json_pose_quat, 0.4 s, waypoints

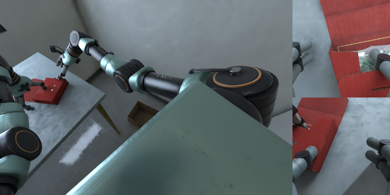R 752 -12 833, 35 68 -64, 88 -47 -1, 75, tips 0 -46 146, 12 46 147, -12 46 147. L 688 145 804, 8 5 -100, 44 -90 -1, 87, tips 0 53 145, 12 -51 147, -12 -52 147. Base. Camera 102 -45 1336, 37 -34 -87, -68 -74 0
{"right": {"position": [0.752, -0.012, 0.833], "rotation": [0.222, -0.777, -0.467, -0.360], "gripper": 0.075, "thumb": [0.000, -0.046, 0.146], "index": [0.012, 0.046, 0.147], "middle": [-0.012, 0.046, 0.147]}, "left": {"position": [0.688, 0.145, 0.804], "rotation": [0.015, -0.973, -0.227, -0.043], "gripper": 0.087, "thumb": [0.000, 0.053, 0.145], "index": [0.012, -0.051, 0.147], "middle": [-0.012, -0.052, 0.147]}, "base": [0.000, 0.000, 0.000]}

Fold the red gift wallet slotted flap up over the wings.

{"right": {"position": [0.753, -0.011, 0.829], "rotation": [0.218, -0.777, -0.468, -0.361], "thumb": [0.000, -0.047, 0.145], "index": [0.012, 0.045, 0.146]}, "left": {"position": [0.689, 0.146, 0.800], "rotation": [0.018, -0.973, -0.226, -0.041], "gripper": 0.088, "index": [0.012, -0.052, 0.147]}, "base": [0.000, 0.000, -0.001]}
